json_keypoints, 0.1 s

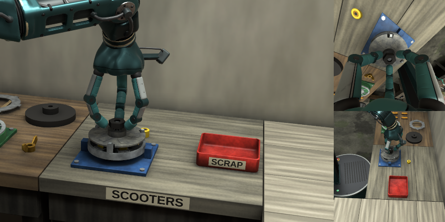R 348 -407 80, -12 1 -99, -98 14 12, 37, tips 0 -27 152, 24 14 152, -24 14 152. Base. Camera -639 -407 489, 93 -9 -37, -8 -100 5
{"arm": {"points": [361.5, -408.6, 199.3, 375.8, -410.9, 76.8, 319.3, -403.0, 83.5], "thumb": [0.0, -26.5, 151.9], "index": [23.7, 13.7, 152.4], "middle": [-23.6, 13.6, 152.0]}, "base": [0.0, 0.0, 0.000]}

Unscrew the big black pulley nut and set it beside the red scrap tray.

{"arm": {"points": [362.6, -407.6, 199.1, 371.1, -409.0, 77.0, 324.0, -403.2, 83.1], "thumb": [0.0, -19.5, 151.9], "index": [16.7, 9.7, 152.4], "middle": [-17.6, 9.6, 152.0]}, "base": [-0.1, 0.0, 0.000]}
